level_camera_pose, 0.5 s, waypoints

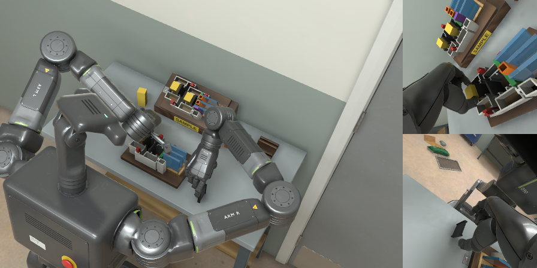R 86 1199 764, 0 100 0, -46 0 -89, 41, tips 14 8 124, 15 85 125, 7 44 74, -10 40 66, -22 39 59. L -105 1196 946, -32 93 17, -50 -1 -87, 13, tips 14 -27 124, 15 -64 125, 7 -45 63, -10 -43 56, -22 -42 51. Base. Camera 1277, 5 78 62, 100 -7 0
R521800441500600500454500411041t500500500i500500500m500500500r500500500l500500500 L474799487468593517450499413013t500500500i500500500m500500500r500500500l500500500 B500500500

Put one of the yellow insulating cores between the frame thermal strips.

R521803441500600500454500411033t501505500i500495500m500500499 L473799487468593517450499413014t500501500i500499500m500501501r500501500
